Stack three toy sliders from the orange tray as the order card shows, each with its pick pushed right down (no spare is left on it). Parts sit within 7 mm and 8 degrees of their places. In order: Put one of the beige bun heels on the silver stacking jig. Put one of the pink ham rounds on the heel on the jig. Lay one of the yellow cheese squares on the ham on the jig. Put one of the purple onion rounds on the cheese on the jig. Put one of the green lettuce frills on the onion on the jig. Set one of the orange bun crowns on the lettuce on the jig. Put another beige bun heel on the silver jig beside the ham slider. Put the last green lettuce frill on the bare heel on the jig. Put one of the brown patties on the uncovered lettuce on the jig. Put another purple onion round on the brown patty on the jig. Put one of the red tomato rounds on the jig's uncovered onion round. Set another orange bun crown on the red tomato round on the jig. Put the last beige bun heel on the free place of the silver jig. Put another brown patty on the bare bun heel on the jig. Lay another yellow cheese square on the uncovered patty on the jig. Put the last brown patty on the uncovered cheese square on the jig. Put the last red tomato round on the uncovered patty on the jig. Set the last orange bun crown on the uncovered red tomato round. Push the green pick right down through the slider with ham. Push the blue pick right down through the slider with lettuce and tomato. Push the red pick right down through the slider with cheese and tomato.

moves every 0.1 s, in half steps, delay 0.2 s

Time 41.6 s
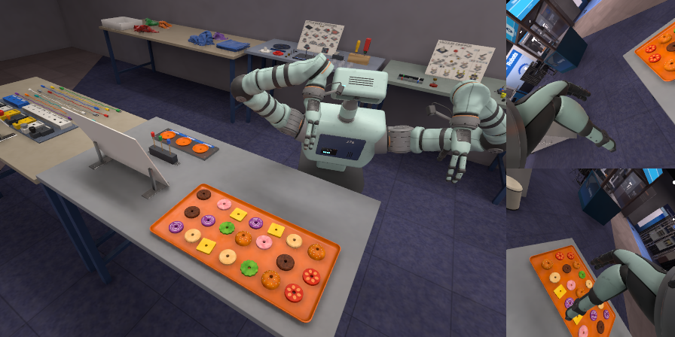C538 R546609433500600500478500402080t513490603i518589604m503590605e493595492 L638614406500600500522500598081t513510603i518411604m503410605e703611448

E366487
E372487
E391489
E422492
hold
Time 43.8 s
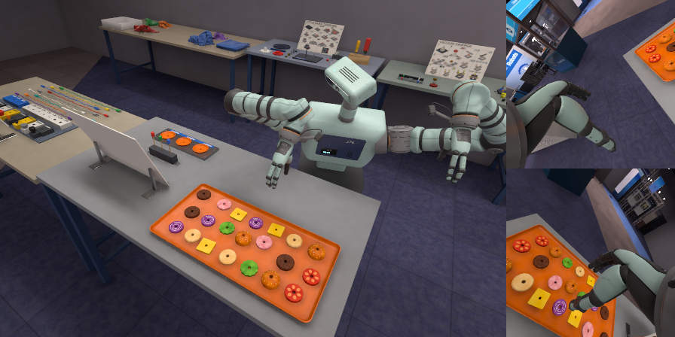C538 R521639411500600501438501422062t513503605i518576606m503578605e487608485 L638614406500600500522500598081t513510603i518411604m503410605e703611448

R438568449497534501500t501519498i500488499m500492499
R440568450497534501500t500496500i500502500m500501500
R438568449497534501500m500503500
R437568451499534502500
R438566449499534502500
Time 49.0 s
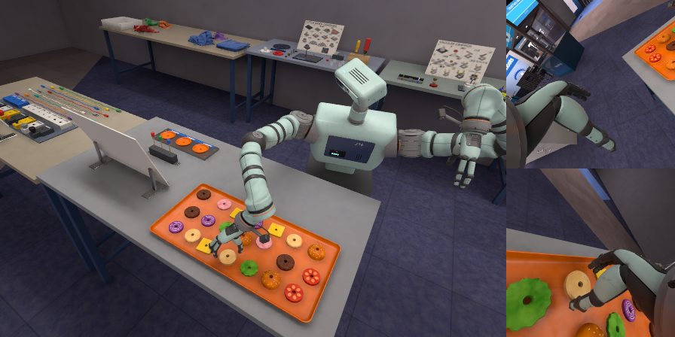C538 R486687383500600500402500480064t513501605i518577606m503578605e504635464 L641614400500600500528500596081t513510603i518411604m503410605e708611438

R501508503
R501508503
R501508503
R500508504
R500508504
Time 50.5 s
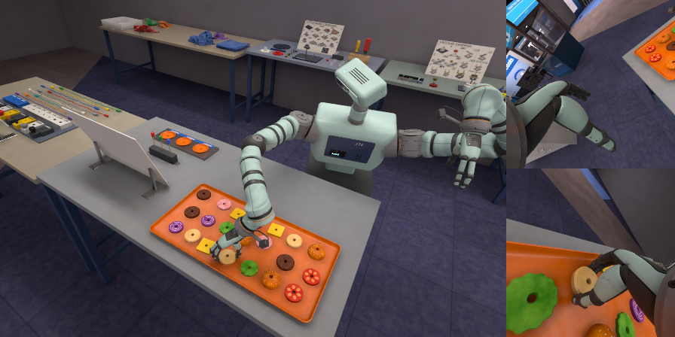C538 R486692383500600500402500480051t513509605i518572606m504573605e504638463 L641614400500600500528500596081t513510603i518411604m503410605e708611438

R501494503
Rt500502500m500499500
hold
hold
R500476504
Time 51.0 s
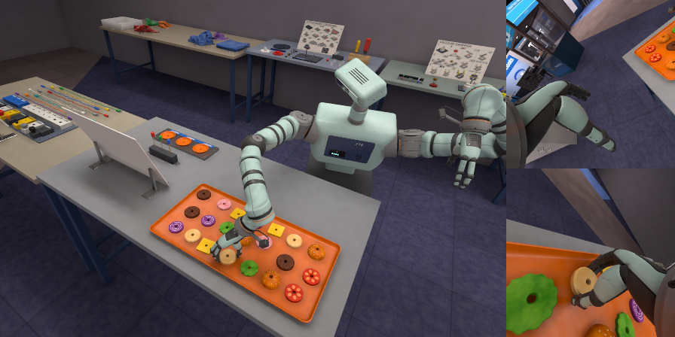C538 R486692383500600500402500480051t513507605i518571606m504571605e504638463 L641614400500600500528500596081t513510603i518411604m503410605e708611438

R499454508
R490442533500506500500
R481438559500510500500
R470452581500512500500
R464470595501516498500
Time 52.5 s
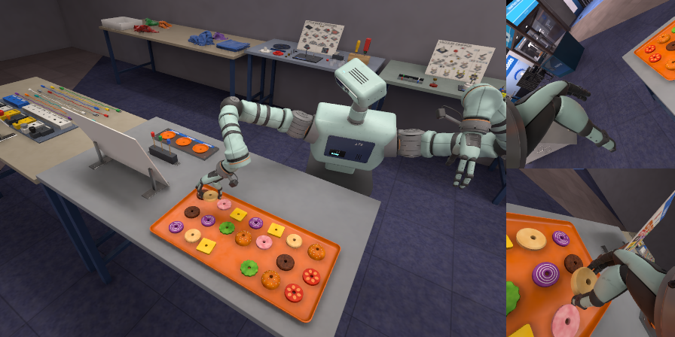C538 R464676441499600499401499514051t513507605i518571606m504571605e480622515 L641614400500600500528500596081t513510603i518411604m503410605e708611438

R462494604503518499500
R462494604503518499500
R463494602502518501500
R463492602502516501500
R463492602502516501500
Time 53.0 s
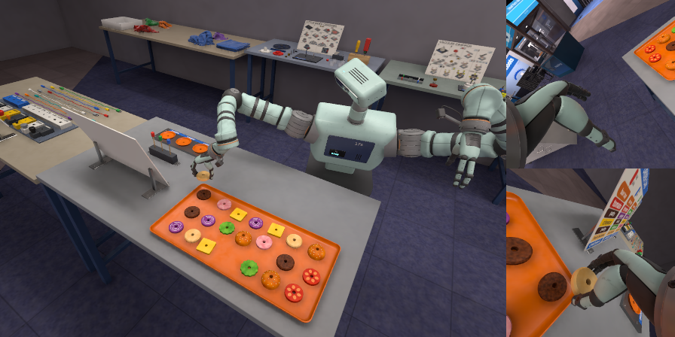C538 R455675466500600499404500528051t513507605i518571606m504571605e481624535 L641614400500600500528500596081t513510603i518411604m503410605e708611438

R465494602502518501500
R466494601500518500500
R464492600501518498500e534482554
R464490600502516501500e537476546
R462492599502512501500e536480544
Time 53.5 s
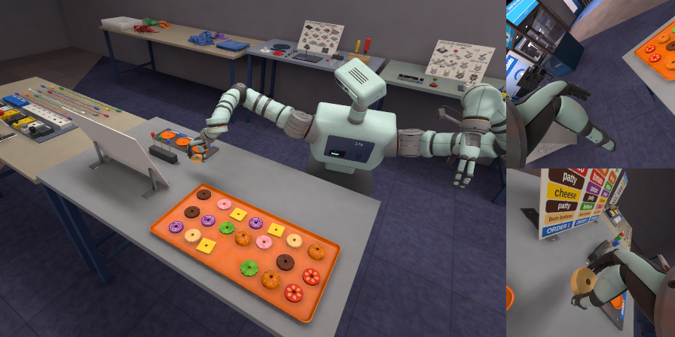C538 R444674494499600499410500543051t513507605i518571606m504571605e488626556 L641614400500600500528500596081t513510603i518411604m503410605e708611438

R458492597e535488539
R453490595e531496535
R446492590e521506527
R441492588499502502500e512510518
R437494586e502512510
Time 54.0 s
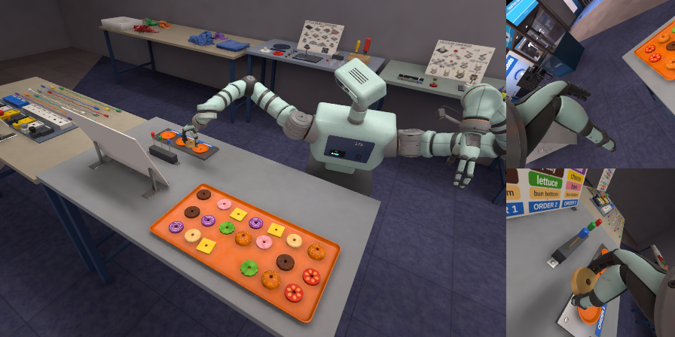C538 R431672523500600500414500551051t513507605i518571606m504571605e499622570 L641614400500600500528500596081t513510603i518411604m503410605e708611438

R433492580e494512499
R430492577e485514489
R427494575e477516482
R425494574e469516471
R426496571e465518461
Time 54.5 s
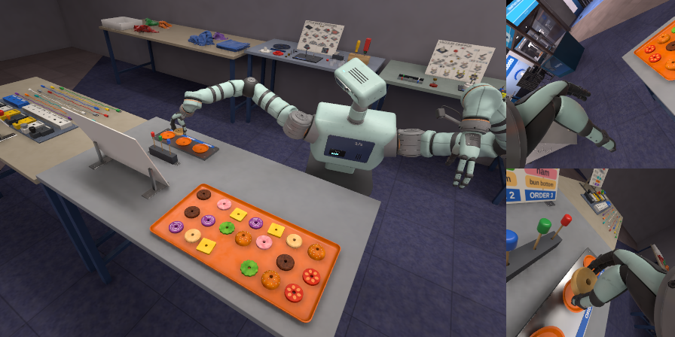C538 R414671544501600499414501552051t513507605i518571606m504571605e498625571 L641614401500600500528500596081t513510603i518411604m503410605e708611438

R437502562e462520456
R448506552
R467510532
R485512515
R494508504
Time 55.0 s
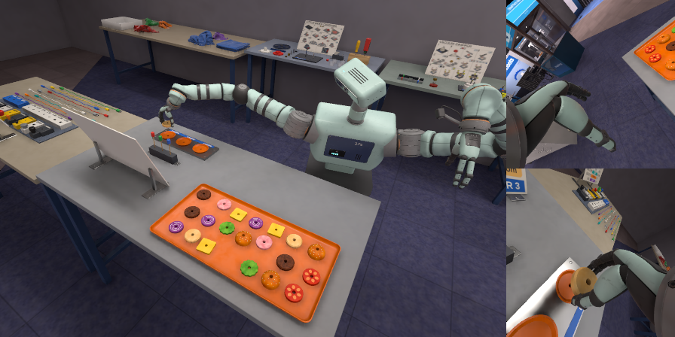C538 R394673563501600499414501552051t513507605i518571606m504571605e488631559 L640614400500600500528500596081t513510603i518411604m503410605e708611438

R499502502
hold
hold
hold
hold
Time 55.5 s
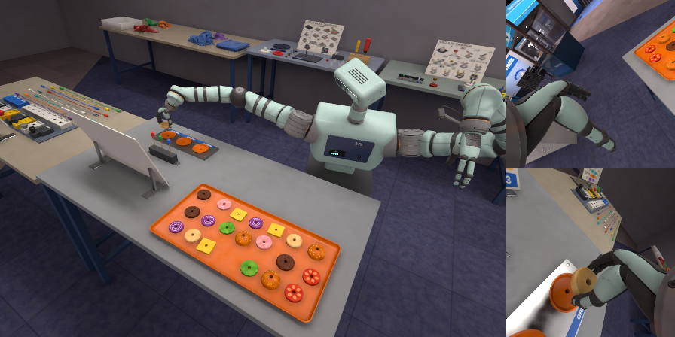C538 R392675564500600500414500552051t513507605i518571606m504571605e487632558 L641614400500600500528500596081t513510603i518411604m503410605e708611438

hold
R505494498
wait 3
R505516498
R508536497
R505540498
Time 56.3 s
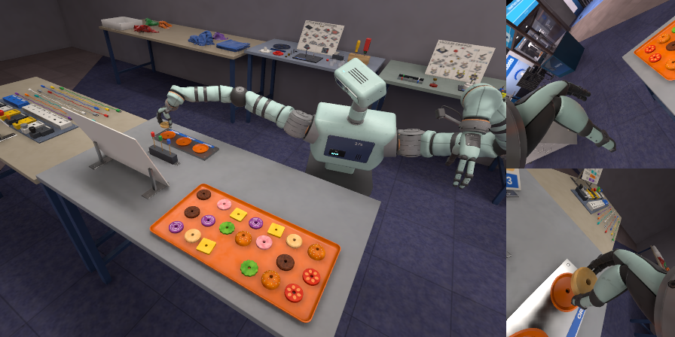C538 R393675564500600500414500552051t513507605i518571606m504571605e488631558 L641614400500600500528500596081t513510603i518411604m503410605e708611438

R504536500
R504528502
R504520502i499498500
R502510501t500501500i500499500
R502504501t500499500i500501500m500501500e500512500
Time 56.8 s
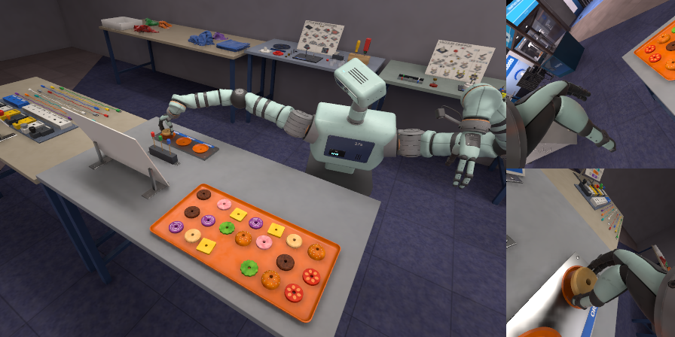C538 R393686563500600500414500552051t513507605i518571606m504571605e488634560 L641614400500600500528500596081t513510603i518411604m503410605e708611438

Rt500498500i500502500m500502500e500508500
Rt500498500i500502500m500503500
Rt500497500i500503500m500503500
Rt500496500i500505500m500504500
Rt500497500
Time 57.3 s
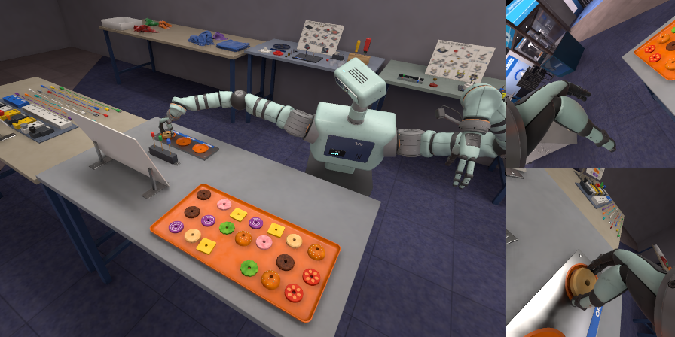C538 R393688563500600500414500552054t513505605i518572606m503573605e488636560 L641614401500600500528500596081t513510603i518411604m503410605e708611438

Rt500499500i501505500
R504480502i500502500m500502500
R504460500
R524450480t500499500
R549446456
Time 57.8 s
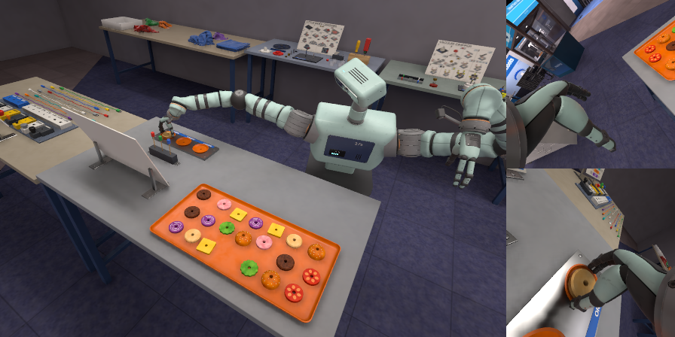C538 R393687563500600500414500552062t513502605i518577606m503577605e488635560 L640614400500600500528500596081t513510603i518411604m503410605e708611438

R569456440e538472544
R577476431e535480539
R580490425e528480527
R581496423e522476514
R579498423e516468503
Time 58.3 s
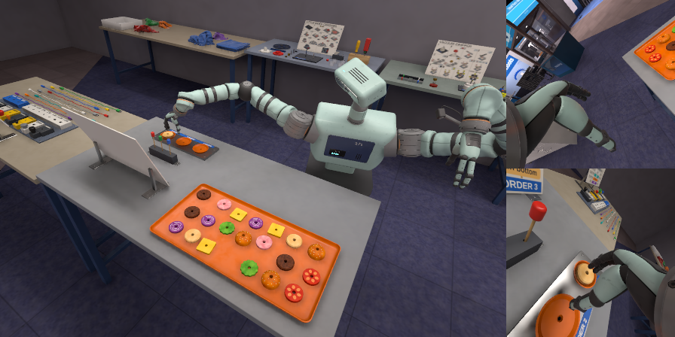C538 R407676551499600500414499552064t513501605i518577606m503578605e496628569 L641614400500600500528500596081t513510603i518411604m503410605e708611438

R578500420e507472494
R577500417e497482488
R573498416e489488480
R566498413e479490472
R563500409501498498500e471494461
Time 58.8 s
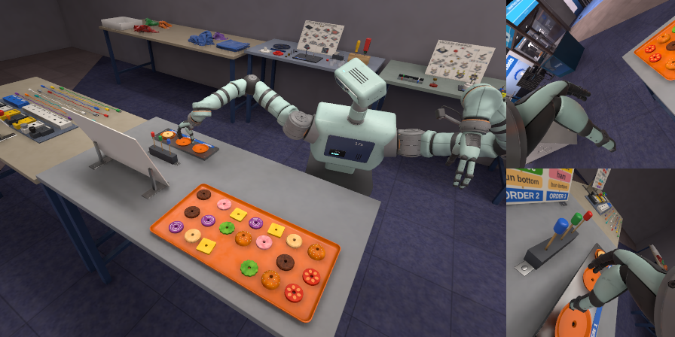C538 R430676526499600500414499552064t513501605i518577606m503578605e499620570 L641614400500600500528500596081t513510603i518411604m503410605e708611438

R560500406501492498500e468498458
R558500405499486497500e467500455
R557498407498480499500e468502454
R557498407498476499500e467506449
R555498406499474497500e465510444
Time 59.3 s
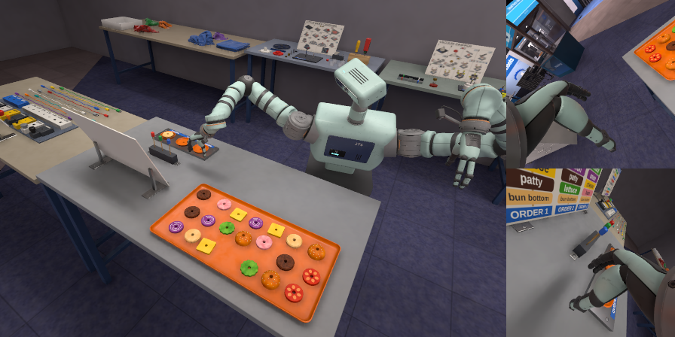C538 R444676503499600501412499547064t513501605i518577606m503578605e493619561 L641614400500600500528500596081t513510603i518411604m503410605e708611438

R553498405498472499500
R556498404500472500500
R555498406500472500500
R555498406498472499500
R555498408498472499500
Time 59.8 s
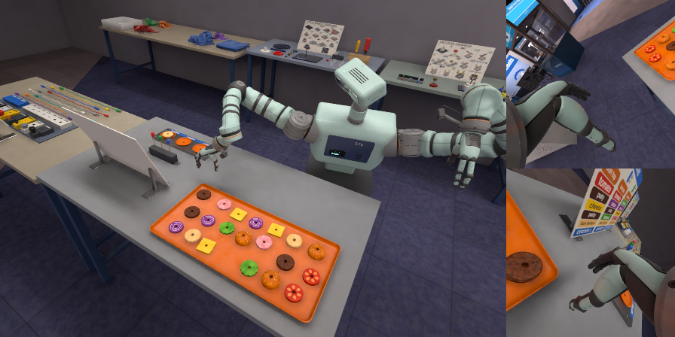C538 R459677477499600501403499523064t513501605i518577606m503578605e484621545 L641614400500600500528500596081t513510603i518411604m503410605e708611438

R555500408498472499500
R554506410498474499500
R545512426498482499500e494516421
R531520448500492500500e498512438
R518516473e500506465
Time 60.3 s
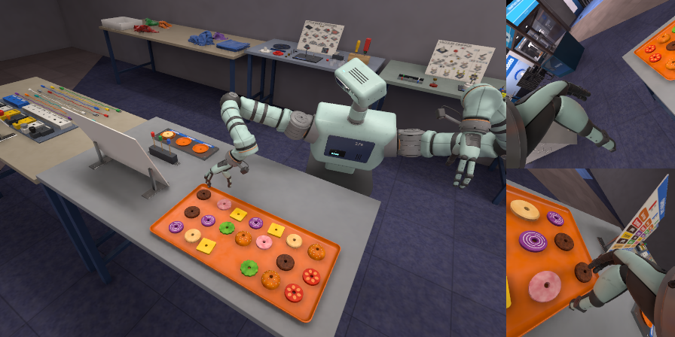C538 R474678450499600500400499497064t513501605i518577606m503578605e479626524 L641614400500600500528500596081t513510603i518411604m503410605e708611438

R507510494e500504485
hold
hold
hold
hold
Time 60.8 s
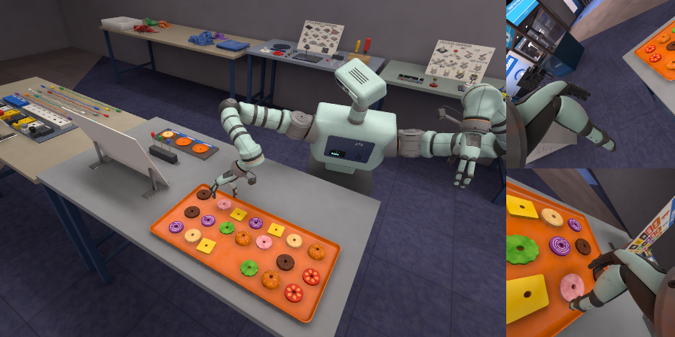C538 R478682443499600500400499494064t513501605i518577606m503578605e479628515 L641614400500600500528500596081t513510603i518411604m503410605e708611438

hold
hold
hold
R498498504
hold
hold
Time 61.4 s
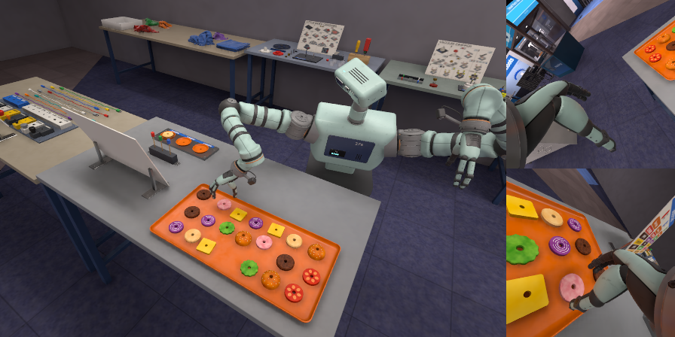C538 R478682443499600500400499494064t513501605i518577606m503578605e479628515 L641614400500600500528500596081t513510603i518411604m503410605e708611438

hold
R503512499
R503530499
R502536501
R502534501t500501500m500497500
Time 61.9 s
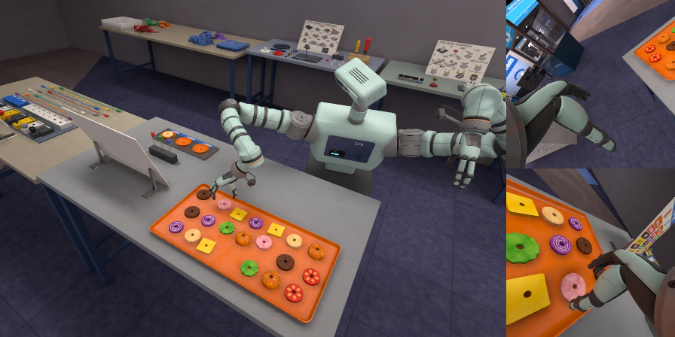C538 R478686443499600500400499494064t513501605i518577606m503578605e479629515 L641614400500600500528500596081t513510603i518411604m503410605e708611438

R502526501t500507500i500494500m500495500
R501516503t500509500i500491500m500495500
Rt500503500m500495500
R502498501i500502500m500495500
Rt500501500i500501500m500499500
